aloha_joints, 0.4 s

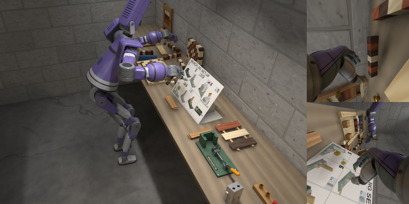R joints 100 117 -81 124 148 -39 -133, 389 -373 1025, 79 0 -62, 0 100 0, 44, tips 15 17 125, 24 76 125, 6 76 125, -10 40 66. L joints 68 40 -26 82 1 -69 -16, 647 466 916, 10 81 -57, -98 19 9, 50, tips 15 -15 124, 24 -79 126, 7 -80 125, -10 -40 66. Torso joints 404. Base. Camera -333 -1780 1966, 27 76 -59, 94 -33 0
[1.185, 0.700, -0.454, 1.423, 0.024, -1.199, -0.276, 0.52, 0.015, -0.015, 0.124, 0.024, -0.079, 0.126, 0.007, -0.080, 0.125, -0.010, -0.040, 0.066, 1.748, 2.049, -1.407, 2.164, 2.590, -0.688, -2.329, 0.46, 0.015, 0.017, 0.125, 0.024, 0.076, 0.125, 0.006, 0.076, 0.125, -0.010, 0.040, 0.066, 0.404, 0.000, 0.000, 0.000]

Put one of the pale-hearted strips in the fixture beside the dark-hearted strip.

[1.360, 0.501, -0.483, 1.097, -0.241, -1.264, -0.052, 0.52, 0.015, -0.014, 0.124, 0.024, -0.079, 0.126, 0.007, -0.080, 0.125, -0.010, -0.040, 0.066, 1.749, 2.048, -1.409, 2.162, 2.592, -0.689, -2.330, 0.46, 0.015, 0.017, 0.125, 0.024, 0.075, 0.125, 0.006, 0.076, 0.125, -0.010, 0.040, 0.065, 0.404, 0.000, 0.000, 0.000]
